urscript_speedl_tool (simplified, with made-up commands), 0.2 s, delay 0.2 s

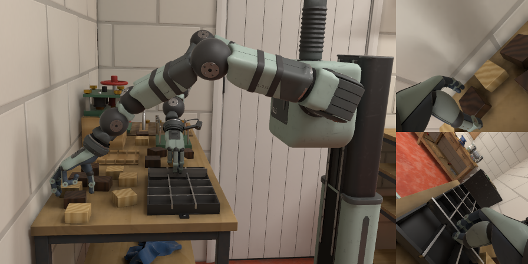R -50 364 1114, -1 100 -8, 10 -7 -99, 0, tips 13 34 104, 20 46 105, 4 46 105, -9 36 47. L -296 364 923, -1 100 0, 97 1 23, 66, tips 13 0 105, 20 -77 105, 5 -79 105, -8 -34 56. Base. Camera 404, 1 22 98, 100 -3 0

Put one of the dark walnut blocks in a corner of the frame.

right: speedl(in_tool([0.004, -0.001, -0.004, 0.00, 0.01, -0.11]), a=5)
right: rq_move(255)
right: set_thumb([0.000, 0.000, 0.000])
right: set_index([0.000, 0.000, 0.000])
right: set_middle([0.000, 0.000, 0.000])
right: set_ring([0.000, 0.000, 0.000])
left: speedl(in_tool([0.002, -0.001, 0.003, 0.00, 0.00, 0.00]), a=5)
left: rq_move(111)
left: set_thumb([0.000, 0.001, 0.000])
left: set_index([0.000, 0.018, 0.000])
left: set_middle([0.000, 0.005, 0.000])
left: set_ring([0.000, 0.000, 0.000])
set_base([0.000, 0.000, 0.00])
